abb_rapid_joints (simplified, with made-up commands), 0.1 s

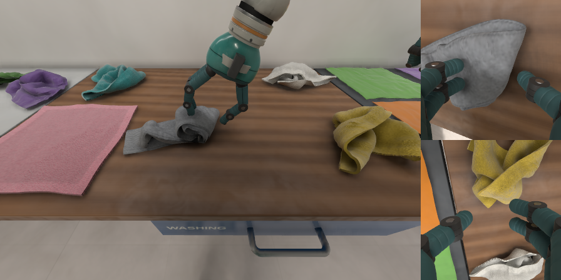R joints 79 87 -75 94 108 -75 -67, 457 -383 951, 0 18 -98, 0 98 18, 40, tips 0 -29 145, 12 28 146, -12 28 147. L joints 90 13 -82 69 -104 99 -20, 462 3 847, 3 37 -93, -6 -93 -37, 58, tips 0 38 145, 12 -37 146, -12 -37 146. Torso joints 478. Base. Head 0 45. Camera 189 0 1035, 71 0 -71, 0 -100 0
T_ROB_R: MoveAbsJ [79.0,86.8,-75.0,94.3,108.2,-75.3,-67.3], v10, fine, tool0;
T_ROB_R: g_MoveTo 39.7;
T_ROB_R: Set_thumb [0.0,-28.9,145.4];
T_ROB_R: Set_index [11.5,27.8,146.5];
T_ROB_R: Set_middle [-11.5,28.0,146.9];
T_ROB_L: MoveAbsJ [90.0,13.5,-82.0,69.0,-104.3,98.9,-19.8], v10, fine, tool0;
T_ROB_L: g_MoveTo 57.7;
T_ROB_L: Set_thumb [0.0,38.0,145.3];
T_ROB_L: Set_index [11.5,-36.9,146.4];
T_ROB_L: Set_middle [-11.5,-36.8,146.4];
Set_torso [478.5];
Set_base [0.0,0.0,0.0];
Set_head [0.1,45.0];

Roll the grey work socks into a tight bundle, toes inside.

T_ROB_R: Set_thumb [0.0,-29.0,145.4];
T_ROB_R: Set_index [11.5,27.5,146.8];
T_ROB_R: Set_middle [-11.5,27.7,146.9];
T_ROB_L: MoveAbsJ [89.3,13.0,-82.6,68.2,-105.0,98.0,-19.8], v80, fine, tool0;
T_ROB_L: g_MoveTo 58.4;
T_ROB_L: Set_thumb [0.0,38.6,145.3];
T_ROB_L: Set_index [11.5,-37.3,146.4];
T_ROB_L: Set_middle [-11.5,-37.1,146.5];
Set_base [0.0,-0.2,0.0];
